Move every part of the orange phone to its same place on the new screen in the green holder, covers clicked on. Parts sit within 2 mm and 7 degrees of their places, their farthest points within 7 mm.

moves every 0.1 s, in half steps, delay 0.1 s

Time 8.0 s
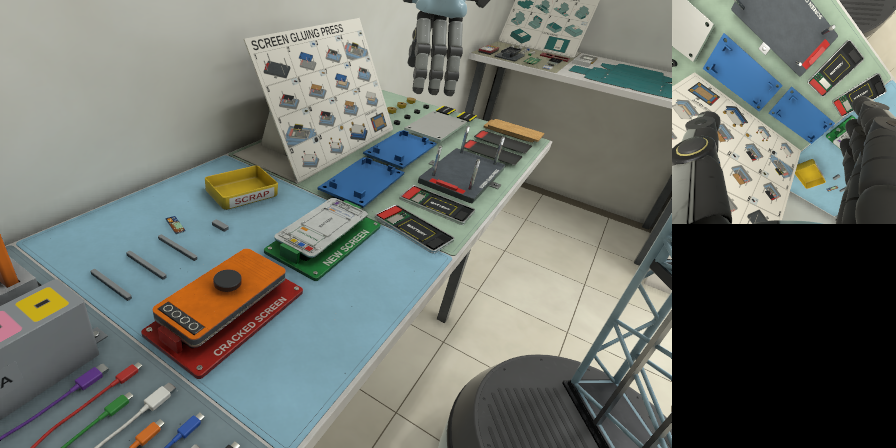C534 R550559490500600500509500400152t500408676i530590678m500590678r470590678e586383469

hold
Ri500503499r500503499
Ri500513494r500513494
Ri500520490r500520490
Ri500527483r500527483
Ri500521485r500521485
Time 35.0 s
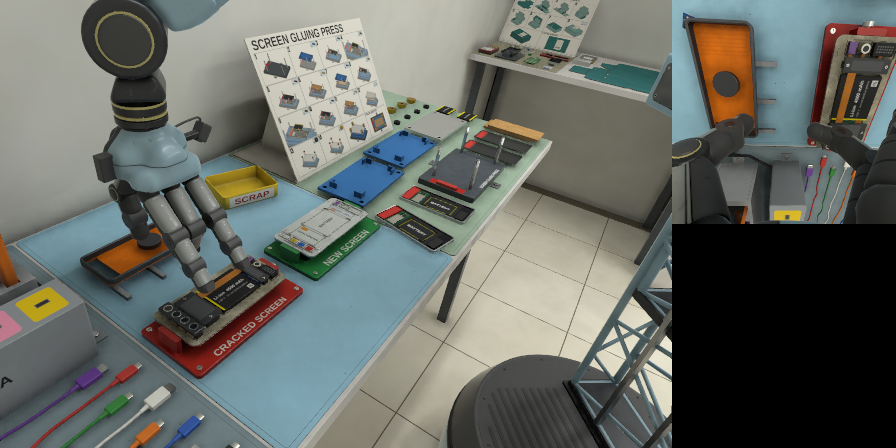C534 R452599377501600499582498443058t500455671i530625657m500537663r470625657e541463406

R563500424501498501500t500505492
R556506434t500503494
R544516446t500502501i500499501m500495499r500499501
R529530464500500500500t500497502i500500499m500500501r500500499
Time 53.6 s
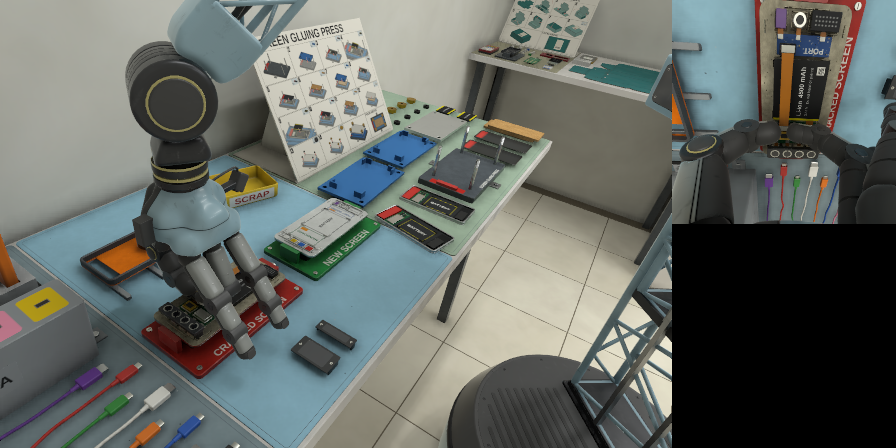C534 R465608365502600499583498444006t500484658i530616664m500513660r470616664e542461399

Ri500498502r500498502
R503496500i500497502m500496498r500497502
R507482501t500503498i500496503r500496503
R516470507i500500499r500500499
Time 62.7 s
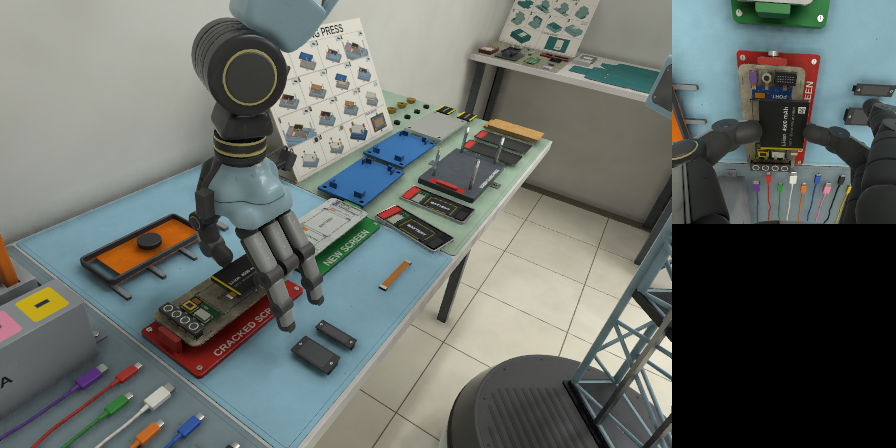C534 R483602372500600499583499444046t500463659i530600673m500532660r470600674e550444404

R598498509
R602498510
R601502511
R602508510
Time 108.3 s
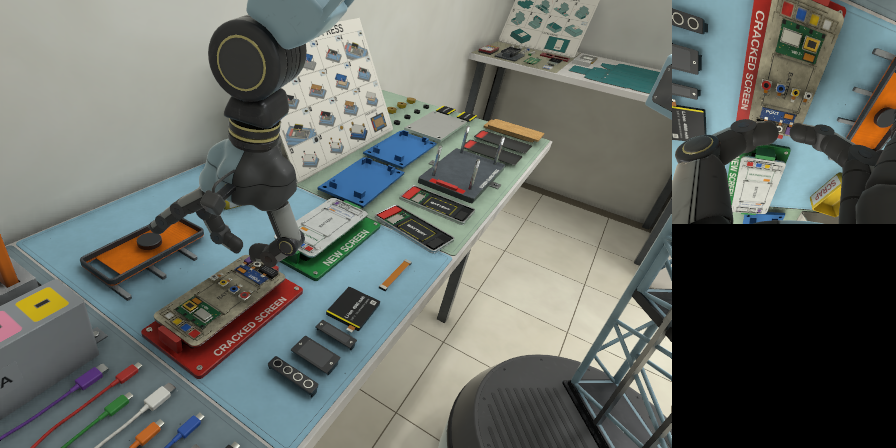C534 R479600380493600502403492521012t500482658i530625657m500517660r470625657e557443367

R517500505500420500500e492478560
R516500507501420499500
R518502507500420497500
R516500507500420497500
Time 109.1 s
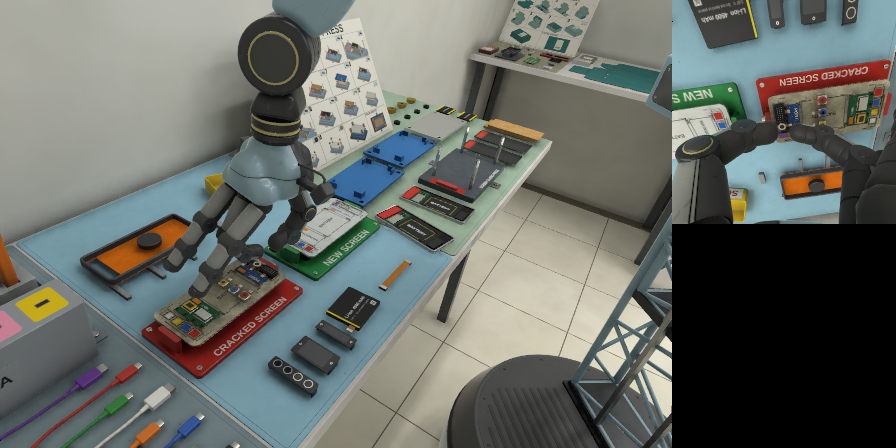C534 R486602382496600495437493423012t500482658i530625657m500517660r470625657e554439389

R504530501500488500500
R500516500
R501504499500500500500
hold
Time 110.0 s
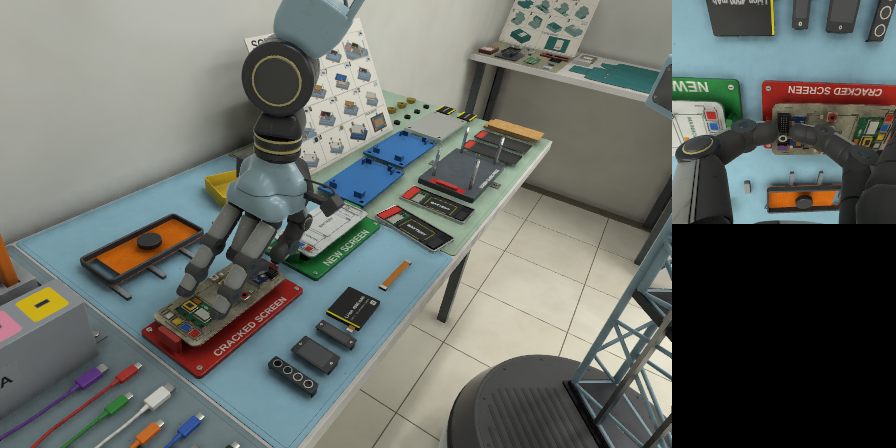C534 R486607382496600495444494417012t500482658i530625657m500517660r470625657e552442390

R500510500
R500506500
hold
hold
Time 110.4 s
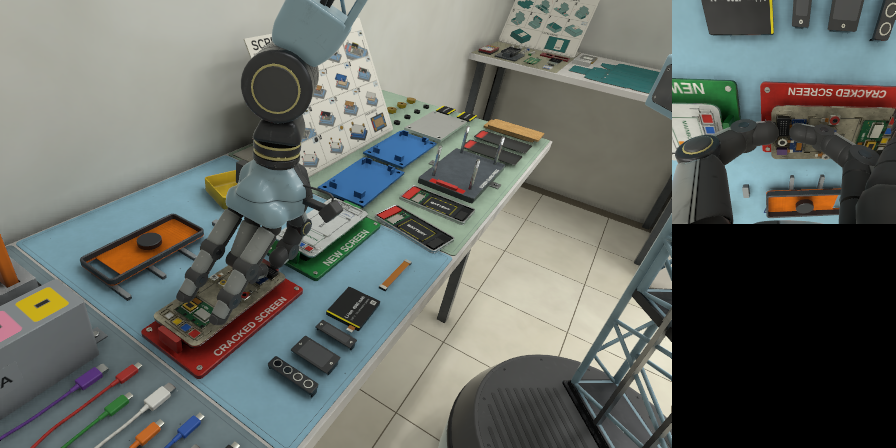C534 R486609382496600495444494417012t500482658i530625657m500517660r470625657e551443390

R500500500
hold
Rt500502500m500498500
Rt500505500m500495500
Rm500495500
Rt500499500m500495500
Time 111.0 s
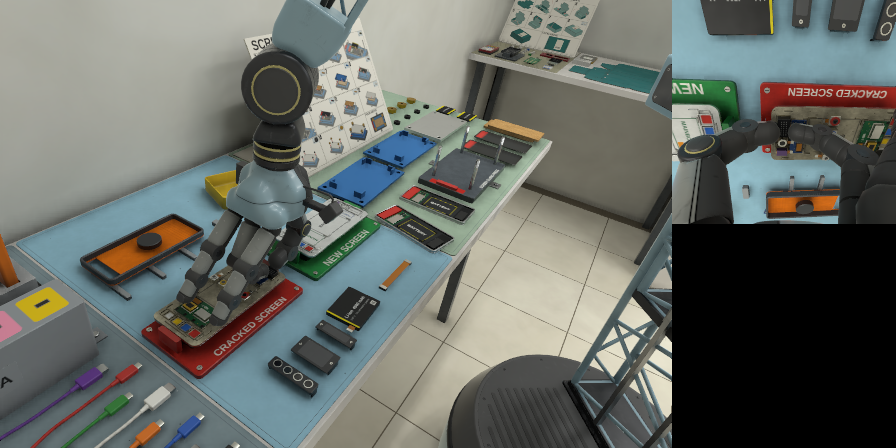C534 R486609382496600495444494417007t500484658i530625657m500514661r470625657e551443390

Rt500500499i500499501m500498498r500499501
Ri500497503r500497502
Ri500496504r500497503
Ri500496503m500500499r500496503
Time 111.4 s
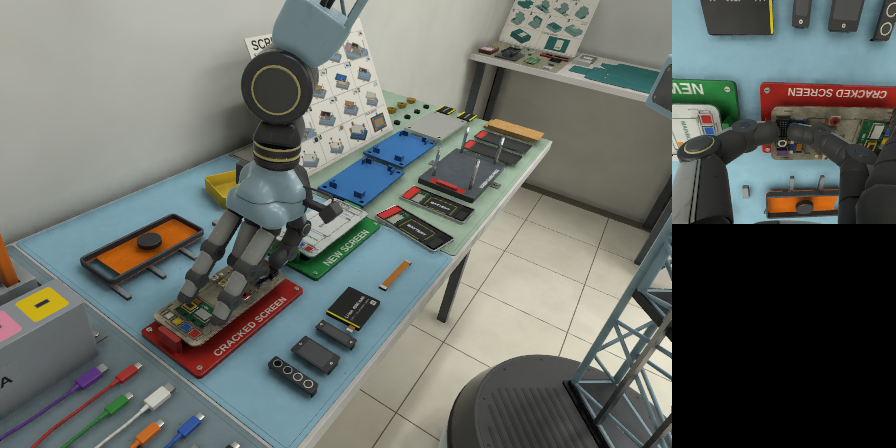C534 R486609382496600495444494417008t500483658i530622659m500514660r470622659e551443390

hold
Ri500498501m500499500r500499501
hold
hold
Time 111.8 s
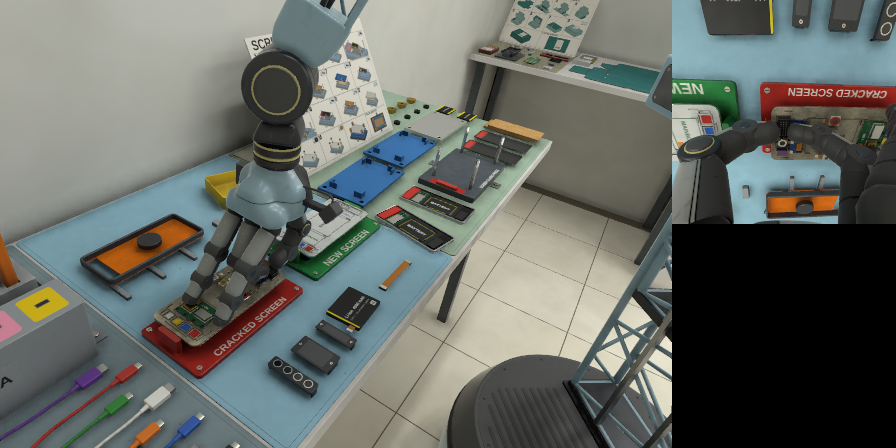C534 R486609382496600495444494417008t500483658i530619661m500514660r470619662e551443390

R500496500
R500492500
R500486500
R501480501
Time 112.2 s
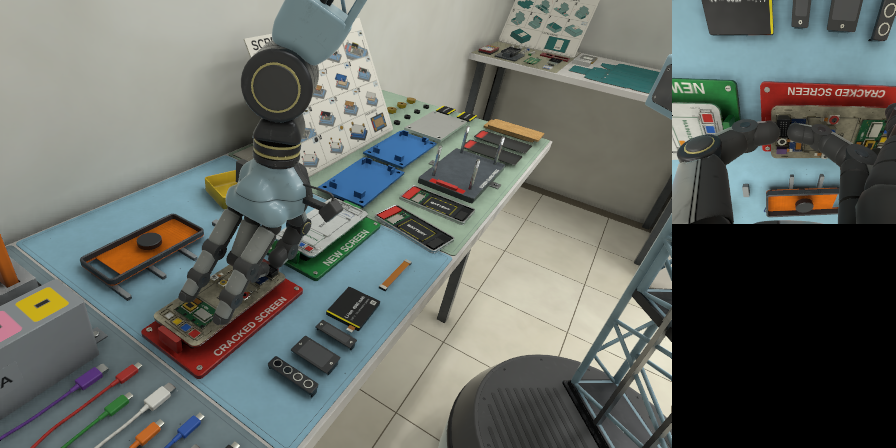C534 R486608382496600495444494417008t500483658i530619661m500514660r470621660e552442390

R504474507
R510472515
R522478532499500499500
R533486549e513474532
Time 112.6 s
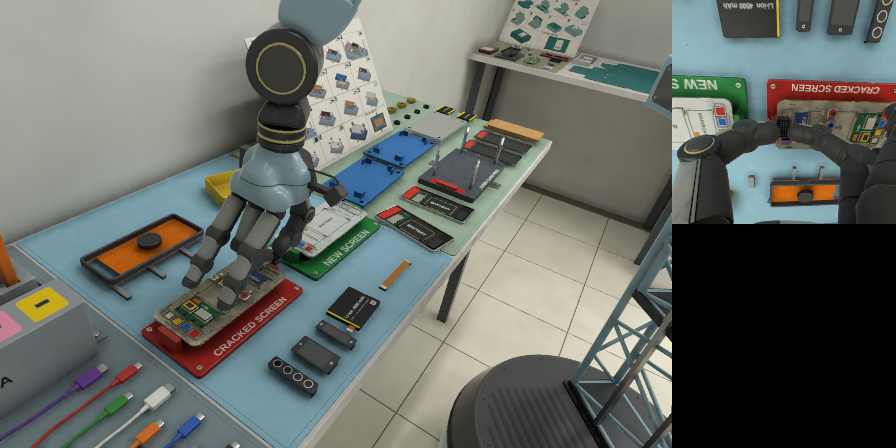C534 R488603385496600495444493417008t500483658i530619661m500514660r470621660e554437393

R548496571i500500501
R556498583
R561498590
R562500588i500501499
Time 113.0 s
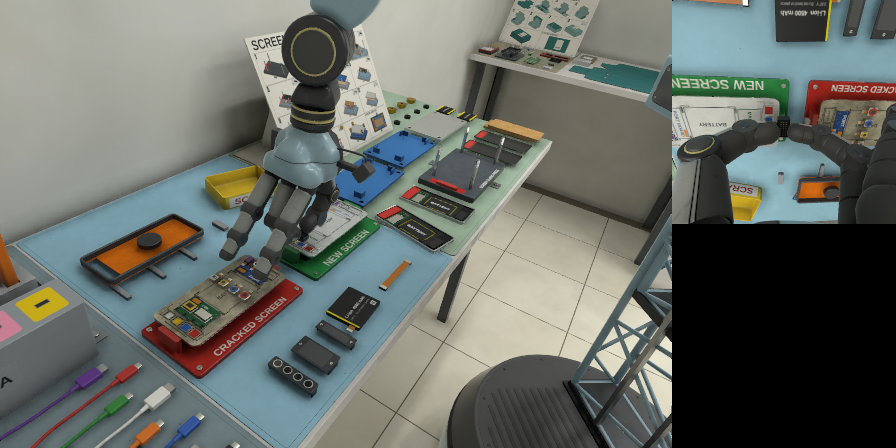C534 R499602402496600494444493417008t500483658i530619662m500514660r470621660e557432405

R553504574
R542512560
R527522541
R514528522
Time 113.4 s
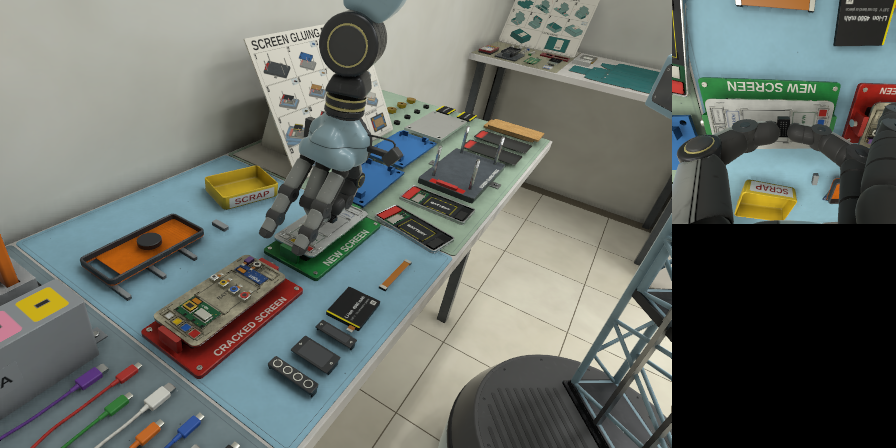C534 R508604415496600494444493417008t500483658i530618663m500514660r470621660e559430416

R506520508
R501508501
hold
hold
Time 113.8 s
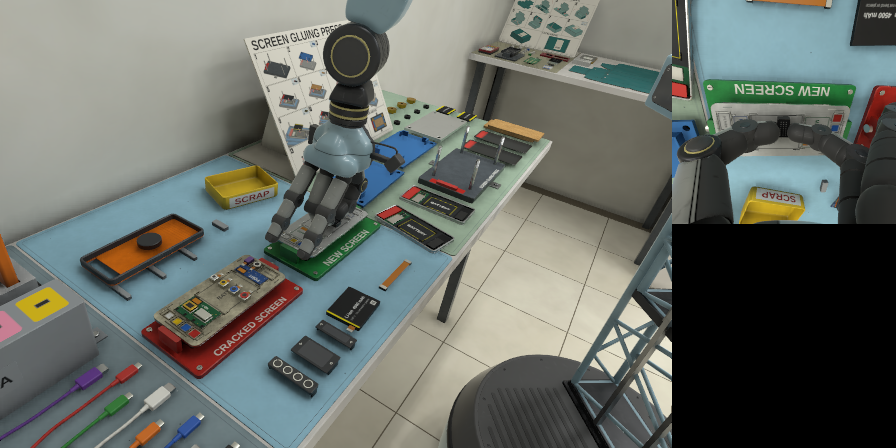C534 R509607416497600494444493417008t500483658i530618663m500514660r470621660e557432417

R500504500
R500506500
R500508500
R500508500
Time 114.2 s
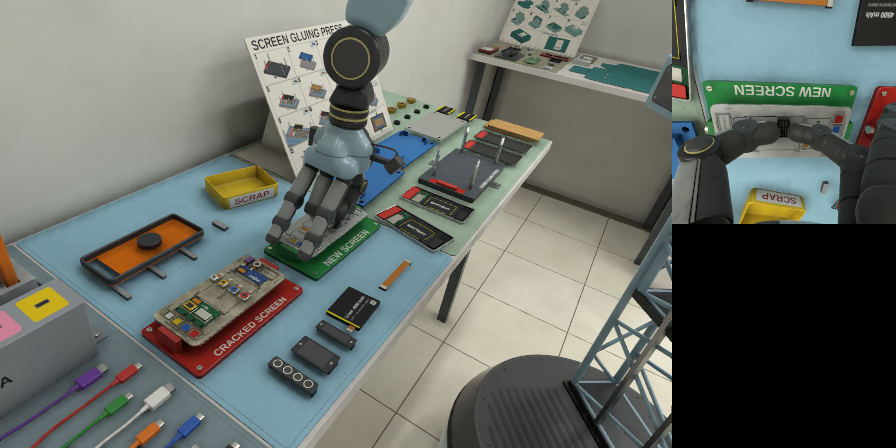C534 R509608416497600494444493417008t500483658i530618663m500514660r470621660e557433417

R500508500
hold
R500502500
hold
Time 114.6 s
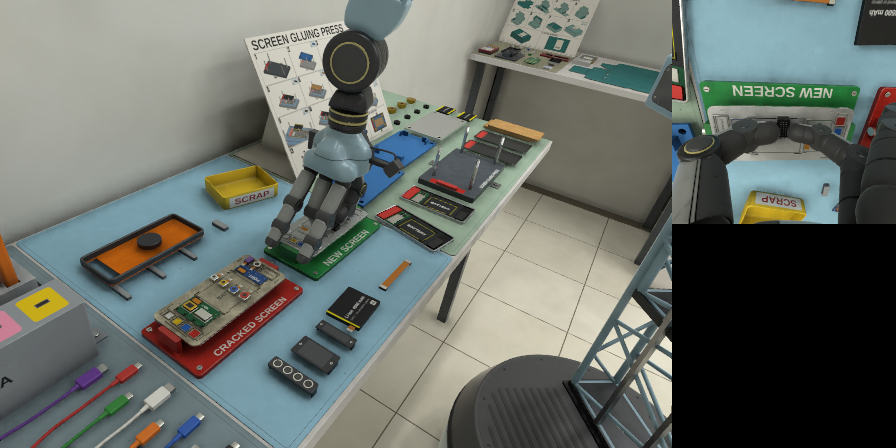C534 R509609416497600494444493417008t500483658i530618663m500514660r470621660e556434417

hold
Ri500502499
Rt500500499i500501500m500499500
Rt500499500m500501500
hold
Rt500498500m500503500
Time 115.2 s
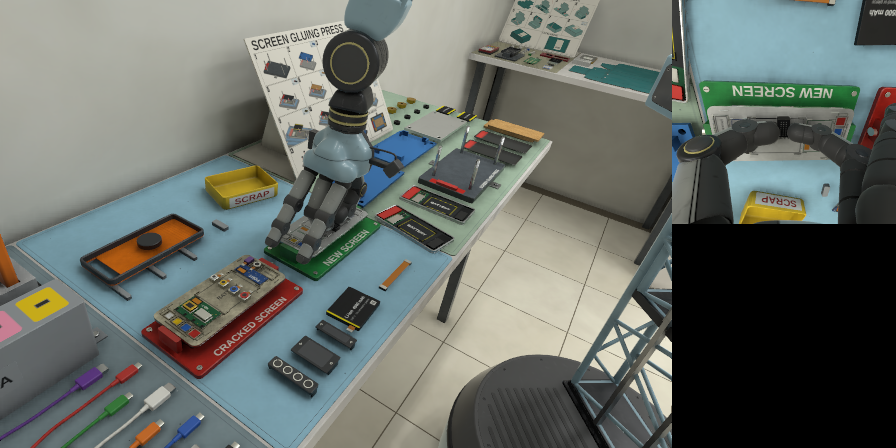C534 R509609416497600494444493417008t500482657i530619662m500514660r470621660e556434417

Ri500503497r500502498
Ri500505496r500503498
Rr500503497
hold
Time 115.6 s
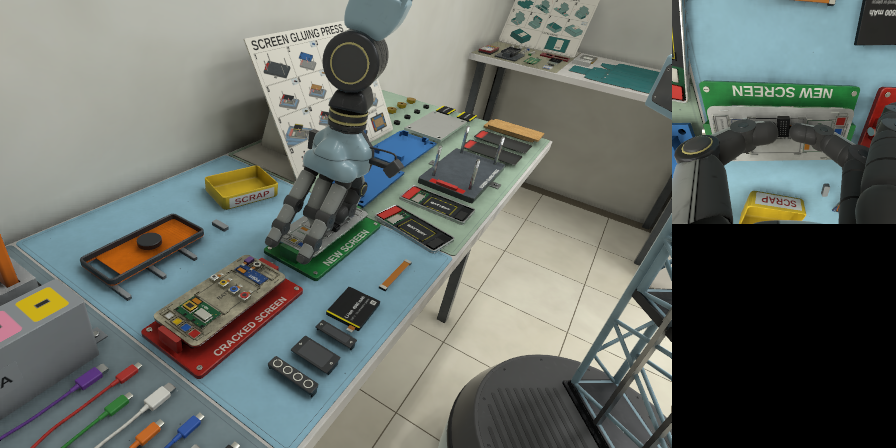C534 R509609416497600494444493417012t500481657i530619662m500517660r470622659e556434417

Ri500505496
hold
hold
R500492500
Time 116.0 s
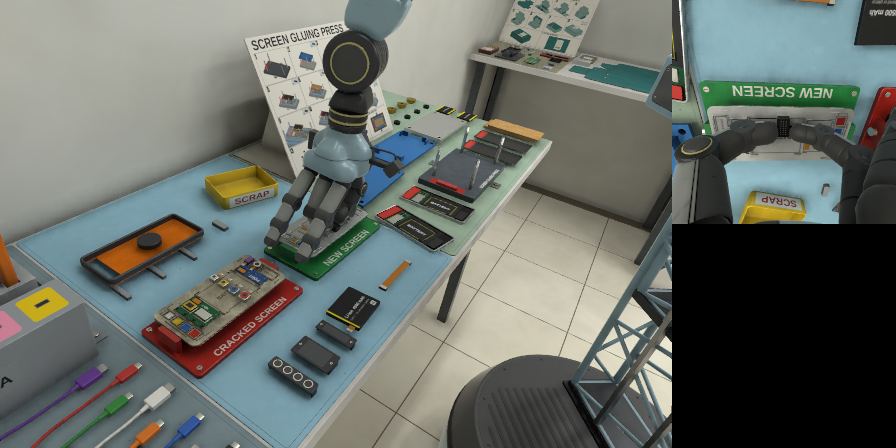C534 R509609416497600494444493417013t500481657i530624657m500517660r470624657e556434417

R499482499m500499500
R494472494t500501501
R487468487
R471474472
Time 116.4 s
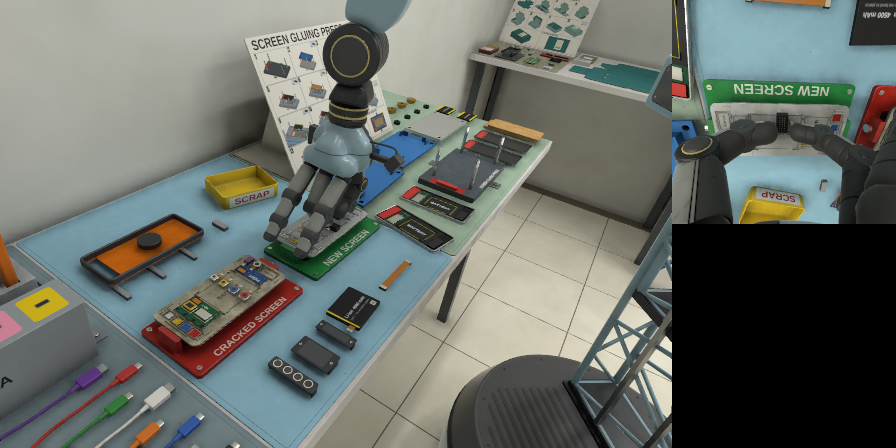C534 R508605415497600494444493417012t500481658i530625657m500516660r470624657e558431416

R454482458
R436492443
R424498432e479528435
R418502426
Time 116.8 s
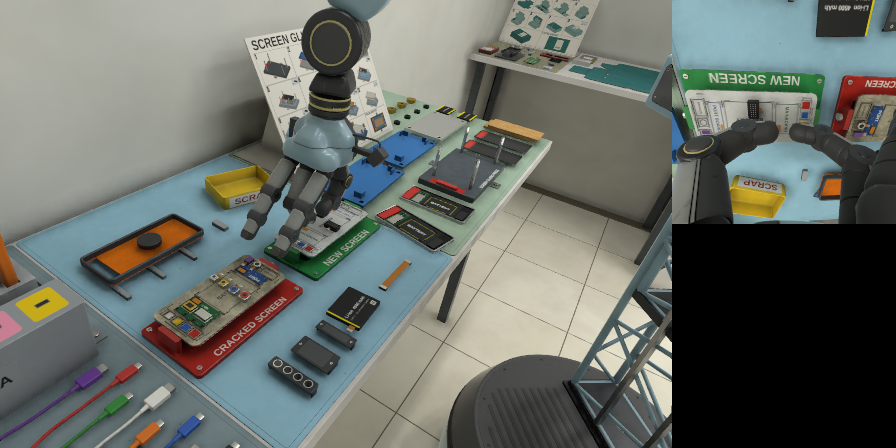C534 R498602406497600494444493417011t500482658i530625657m500516660r470624657e556433406

R418500426
R431506439
R446512450
R463524467
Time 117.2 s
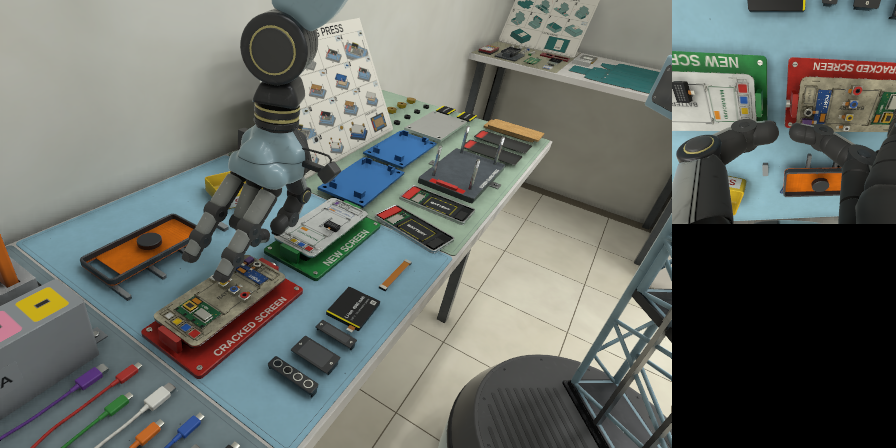C534 R482603392497600494444494418011t500482658i530625657m500516660r470624657e551441395

R479530482
R491522494
R499510499
hold
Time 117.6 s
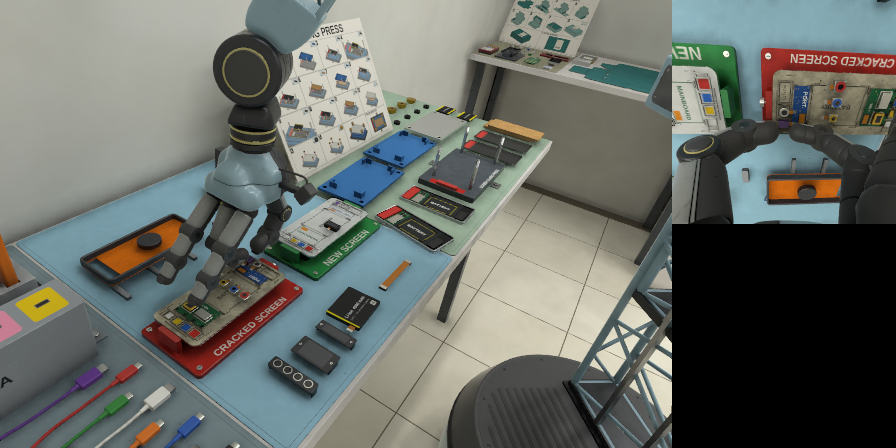C534 R478608388497600494444494417011t500482658i530625657m500516660r470624657e549446394

hold
R500502500500498503500
R500506500
R500508500
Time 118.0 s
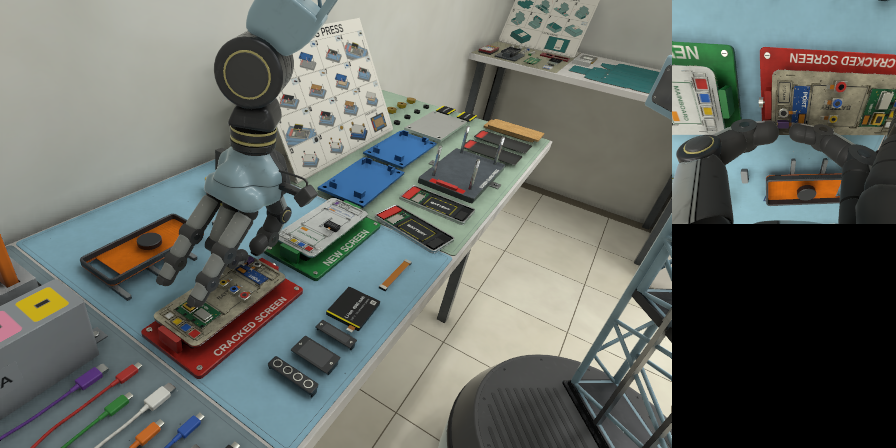C534 R478608388496600494445493417011t500482658i530625657m500516660r470624657e549446394

R500508500
hold
hold
hold
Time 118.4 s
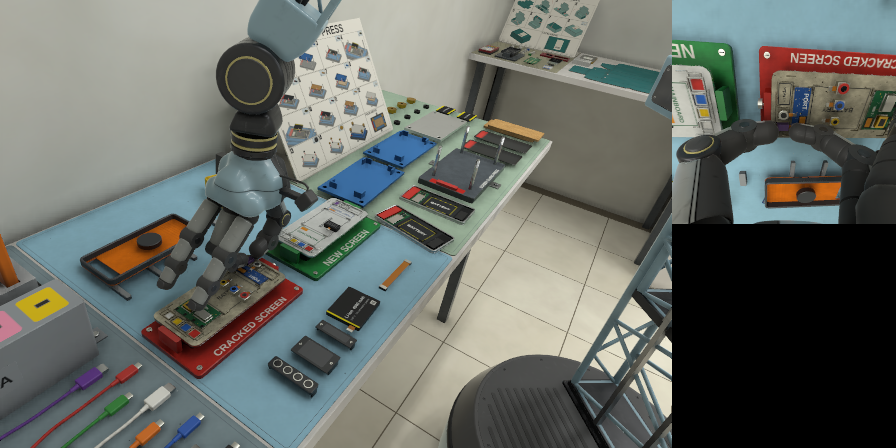C534 R478609388496600494445493417011t500482658i530625657m500516660r470624657e548447394

Rt500503500m500496500
Rt500505500m500495500
Rm500495500
Rt500500499m500499499
Ri500498502m500498498r500498502
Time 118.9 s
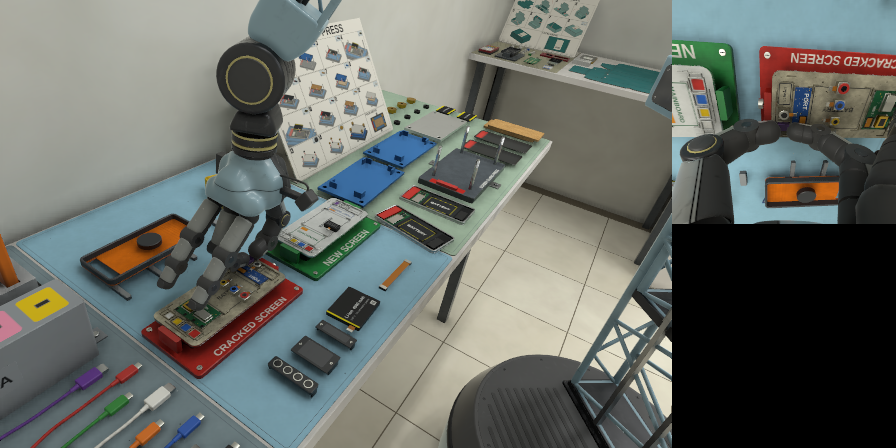C534 R478609388496600494445493417006t500484659i530625657m500513661r470624657e549447394

Ri500497503r500497503
Rt500501499r500496503
Rr500498502
hold
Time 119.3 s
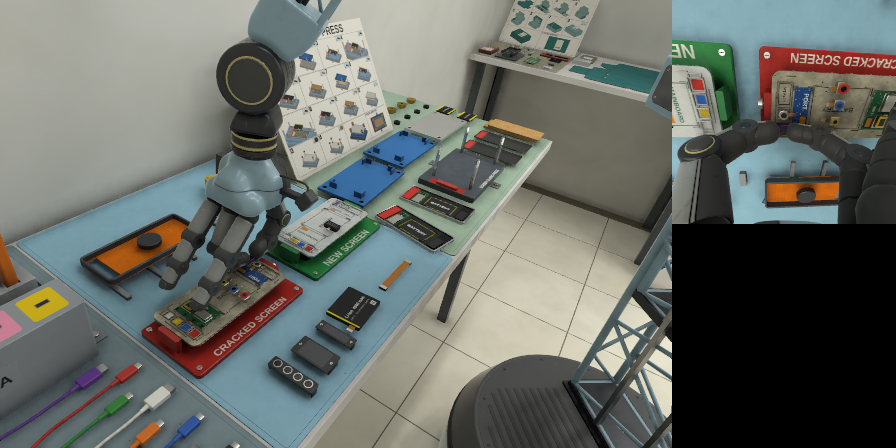C534 R478609388496600494445493417007t500483658i530622660m500513660r470621660e548447394

Rr500499501
Rr500500499
R500498500
R500496500r500499500
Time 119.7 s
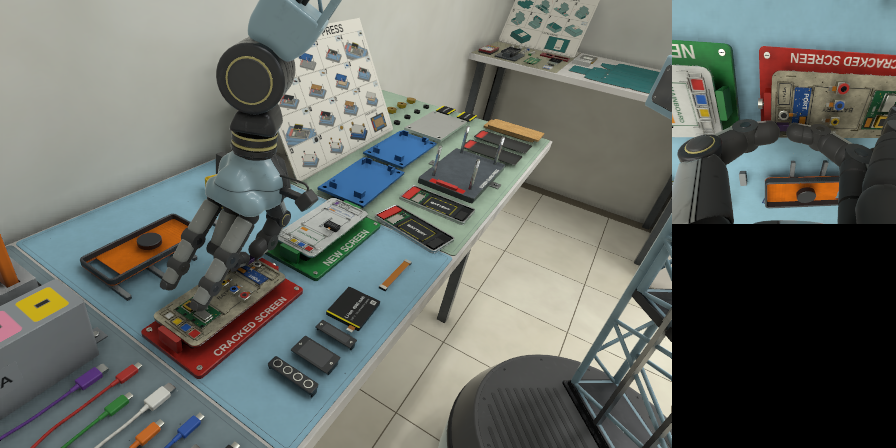C534 R478609388496600494445493417007t500483658i530622660m500513660r470620660e548447394

R500490500
R500482500
R503476503
R507472510
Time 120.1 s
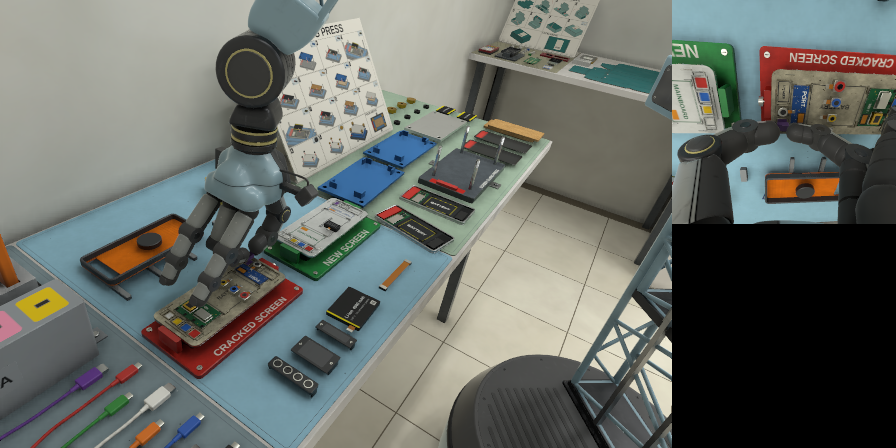C534 R478606388496600494445493417007t500483658i530622660m500513660r470619661e550444394

R516476524
R525482541
R538490562
R549496579
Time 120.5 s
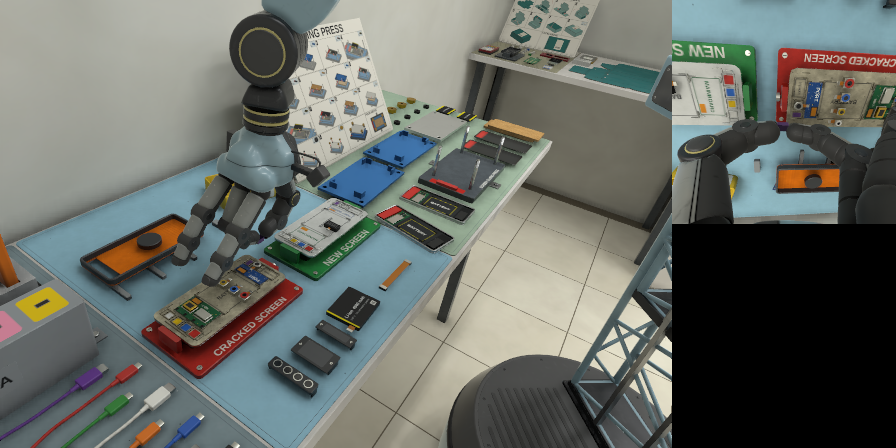C534 R483602396496600494445493417007t500483658i530622660m500513660r470619661e553439400

R556498591
R559500594
R552502584500500497500e515482556
R543506570e509490545
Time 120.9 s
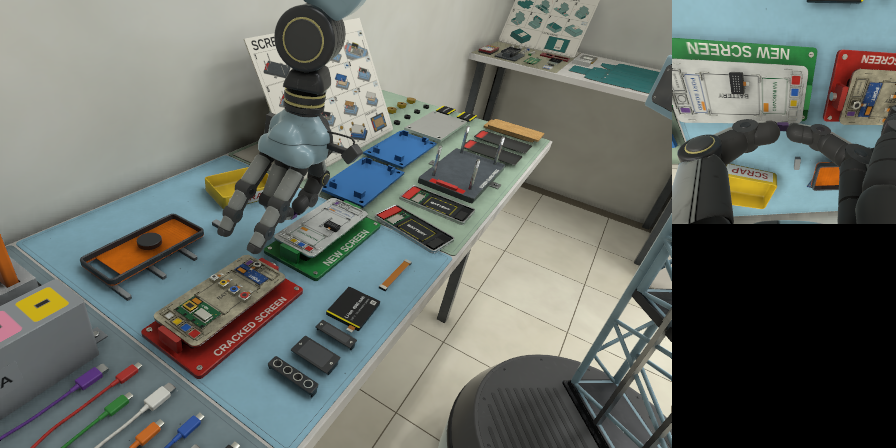C534 R495602415496600494445493417007t500483658i530622660m500513660r470619661e556434414

R533516552e502500535
R520526534e495512526
R509530517e490518513
R503524506e490516504
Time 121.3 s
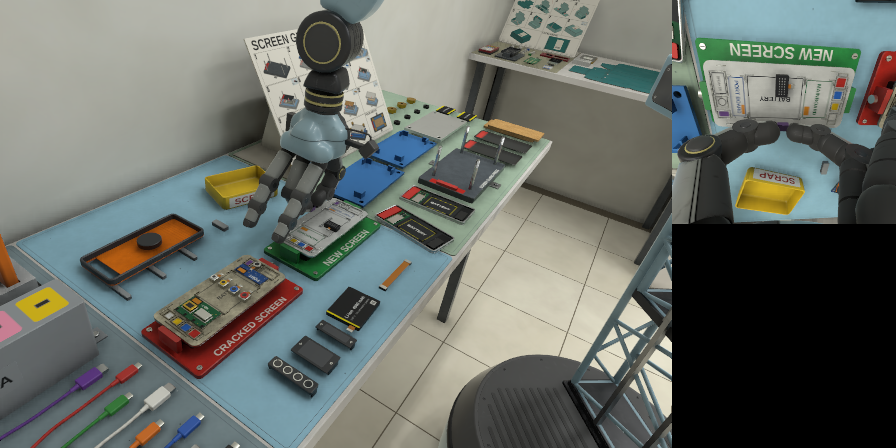C534 R499607423497600494445493417007t500483658i530622660m500513660r470619661e555436420

R500516500
R500510500
hold
hold
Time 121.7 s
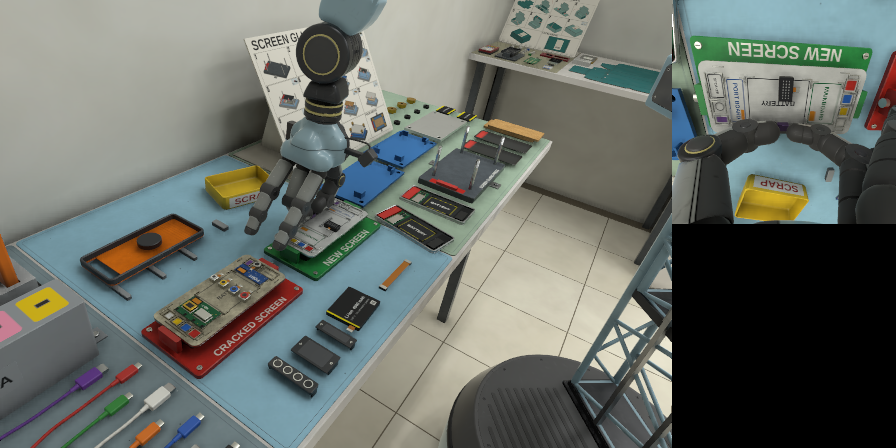C534 R499609423497600494445493417007t500483658i530622660m500513660r470619661e554438420

hold
Rt500501500m500499500
Rt500501500m500499500
Rt500499500m500501500
hold
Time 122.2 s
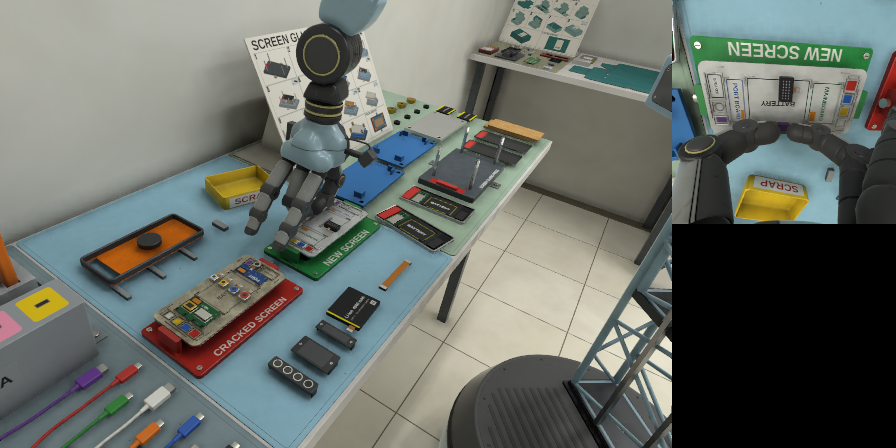C534 R500609423497600494445493417007t500483658i530622660m500513660r470619661e554438420

Rt500498500m500502500
Ri500501499m500503500r500503498
Ri500502498r500504497
Rr500504497
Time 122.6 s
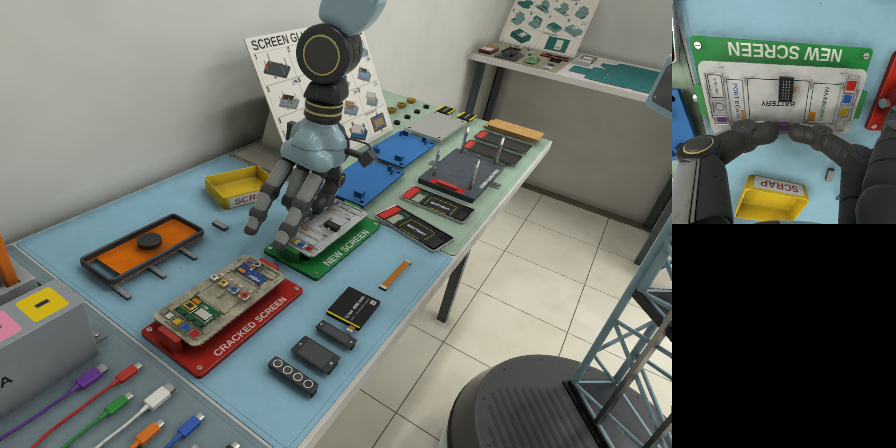C534 R500609423497600494445493417011t500481658i530621660m500516660r470622659e554438420

Ri500503497
Ri500504496
Ri500505496
hold
Ri500503497
R500496500
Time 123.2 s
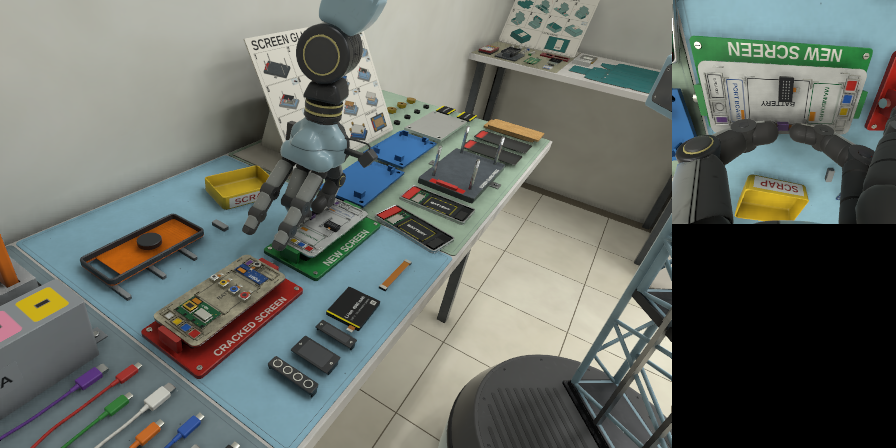C534 R500609423497600494445493417012t500481658i530624657m500516660r470624657e554438420

R500488500
R499476496t500501499m500498499
R496468490499502501500t500504498i500497503m500494497r500497503
R488470475500504500500t500501499i500500501m500498499r500501500
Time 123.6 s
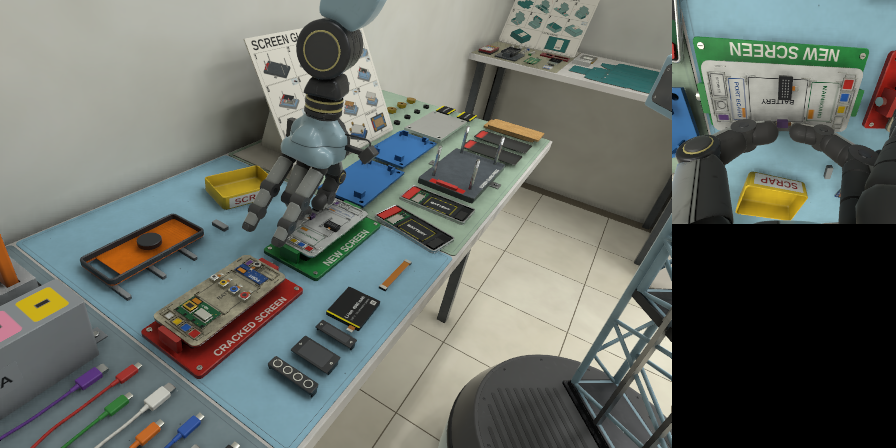C534 R499606422496600494445493417010t500482658i530625657m500515660r470624657e556434419

R478480456500508500500t500504499i500496503m500495498r500496503
R465488433500510500500t500500501i500501499m500502502r500501499
R458494414500512500500i500503497r500503497
R453498404500514500500i500505496r500505496
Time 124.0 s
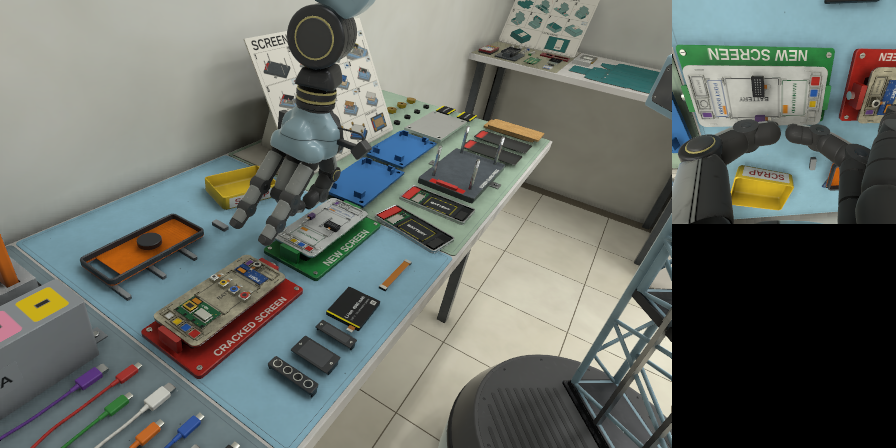C534 R493602409496600494439493421006t500484658i530621660m500513660r470621660e555434408

R452502400501516501500i500505496r500505496
R456504410501514501500i500503497r500503497
R462508424500510500500i500501499r500501499e491526432
R474518447500508500500i500501499r500502498
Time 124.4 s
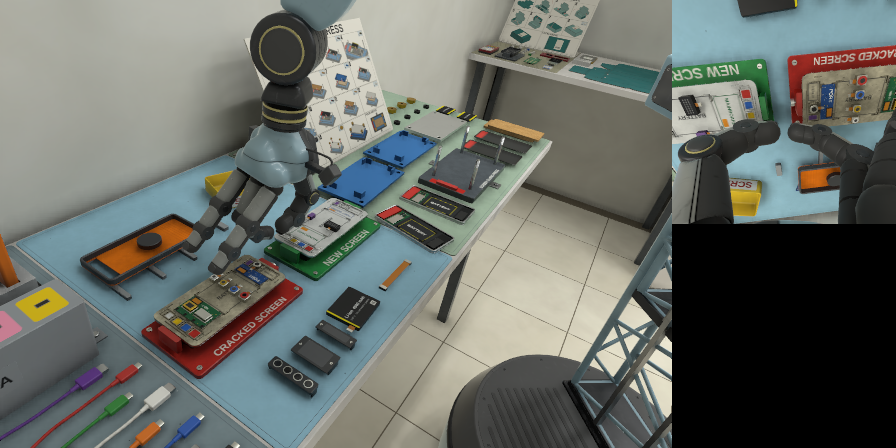C534 R485602392495600495432493427008t500484658i530624658m500514660r470623658e553439392

R483530466
R493528485499502501500
R497516494
R500502500
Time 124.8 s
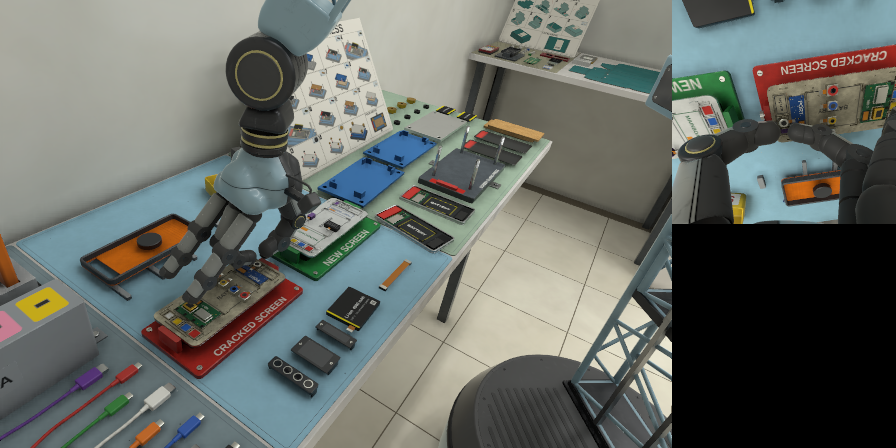C534 R481608386495600495429493430008t500483658i530623658m500514660r470623659e551444389

hold
hold
R501504501
R500508500
